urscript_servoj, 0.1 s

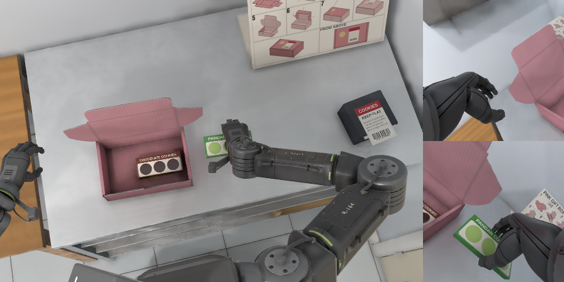R joints 51 61 -89 120 16 -60 84, 442 -221 137, 1 2 -100, 100 -5 1, 52, tips 12 5 105, 17 70 105, 3 70 105, -10 70 102, -23 67 92. L joints 1 71 -27 124 22 -23 54, 473 241 244, 35 -31 -89, -88 23 -42, 32, tips 12 -17 105, 18 -61 105, 3 -62 105, -10 -62 102, -23 -64 92. Torso joints 872. Base. Camera 83 -88 1402, 28 -7 -96, -23 -97 0
servoj([0.8832, 1.0711, -1.5596, 2.0910, 0.2776, -1.0511, 1.4699]) # right
rq_move(90) # right
set_thumb([0.012, 0.005, 0.105]) # right
set_index([0.017, 0.070, 0.105]) # right
set_middle([0.003, 0.070, 0.105]) # right
set_ring([-0.010, 0.070, 0.102]) # right
set_little([-0.023, 0.067, 0.092]) # right
servoj([0.0155, 1.2397, -0.4661, 2.1573, 0.3886, -0.3994, 0.9500]) # left
rq_move(154) # left
set_thumb([0.012, -0.017, 0.105]) # left
set_index([0.018, -0.061, 0.105]) # left
set_middle([0.003, -0.062, 0.105]) # left
set_ring([-0.010, -0.062, 0.102]) # left
set_little([-0.023, -0.064, 0.092]) # left
set_torso([0.872])
set_base([0.000, 0.000, 0.0000])

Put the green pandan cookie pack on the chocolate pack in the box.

servoj([0.8667, 0.9339, -1.5347, 2.0771, 0.2740, -1.1233, 1.5245]) # right
rq_move(137) # right
set_thumb([0.012, 0.018, 0.104]) # right
set_index([0.017, 0.063, 0.105]) # right
set_middle([0.003, 0.066, 0.105]) # right
set_ring([-0.010, 0.069, 0.102]) # right
servoj([0.0145, 1.2402, -0.4650, 2.1571, 0.3882, -0.3979, 0.9507]) # left
rq_move(153) # left
set_base([0.000, 0.000, 0.0001])
